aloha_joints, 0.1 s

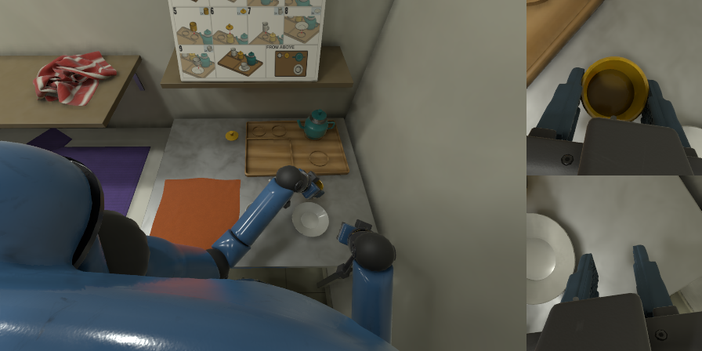R joints -19 -19 144 -11 -97 19, 381 -161 95, 50 -4 -87, -8 -100 0, 36. L joints -24 6 106 10 -75 -15, 535 -28 38, 47 -39 -79, -64 -77 0, 56. Torso joints 686. Base. Head 19 57. Camera 96 23 738, 51 18 -84, 32 -95 0
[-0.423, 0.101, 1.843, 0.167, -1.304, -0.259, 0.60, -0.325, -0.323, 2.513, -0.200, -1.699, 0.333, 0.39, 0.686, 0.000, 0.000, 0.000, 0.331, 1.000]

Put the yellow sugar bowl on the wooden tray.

[-0.425, 0.100, 1.849, 0.166, -1.309, -0.257, 0.45, -0.325, -0.324, 2.514, -0.200, -1.699, 0.333, 0.39, 0.686, 0.000, 0.000, 0.000, 0.329, 1.000]
